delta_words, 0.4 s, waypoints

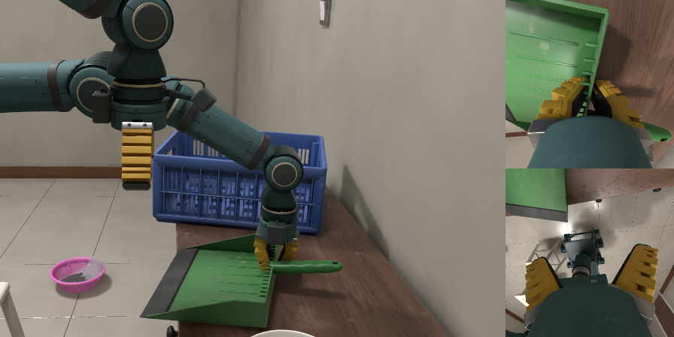R -138 230 644, 0 100 0, 15 0 -99, 87. L 70 483 869, 0 100 0, 99 0 -14, 1. Camera 522, 2 32 95, 100 -6 0

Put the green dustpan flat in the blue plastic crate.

R left 1 L left 6 up 48 near 1 tipaway 0 close 1
